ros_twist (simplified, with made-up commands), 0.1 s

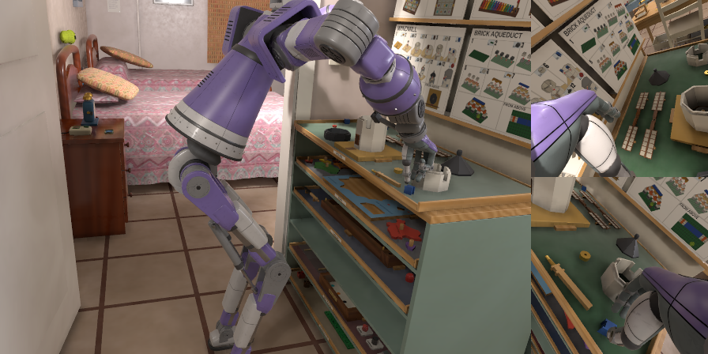R 365 -358 859, 0 0 -100, 93 38 0, 21, tips 15 29 124, 24 65 125, 6 65 125, -10 40 66. L 528 189 1086, 0 0 -100, -71 71 0, 96, tips 15 11 124, 23 -105 125, 7 -105 125, -10 -40 66. Base. Camera -337 -1264 1235, 29 89 -35, 96 -29 5

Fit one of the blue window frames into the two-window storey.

right_twist: {linear: {x: 0.001, y: -0.005, z: -0.069}, angular: {x: 0.00, y: 0.00, z: 0.00}}
right_gripper: {position: 0.021}
right_thumb: {thumb_x: 0.000, thumb_y: 0.000, thumb_z: 0.000}
right_index: {index_x: 0.000, index_y: 0.000, index_z: 0.000}
right_middle: {middle_x: 0.000, middle_y: 0.000, middle_z: 0.000}
right_ring: {ring_x: 0.000, ring_y: 0.000, ring_z: 0.000}
left_twist: {linear: {x: 0.000, y: 0.000, z: 0.000}, angular: {x: 0.00, y: 0.00, z: 0.00}}
left_gripper: {position: 0.096}
left_thumb: {thumb_x: 0.000, thumb_y: 0.000, thumb_z: 0.000}
left_index: {index_x: 0.000, index_y: 0.000, index_z: 0.000}
left_middle: {middle_x: 0.000, middle_y: 0.000, middle_z: 0.000}
left_ring: {ring_x: 0.000, ring_y: 0.000, ring_z: 0.000}
cmd_vel: {linear: {x: 0.000, y: 0.000}, angular: {z: 0.00}}
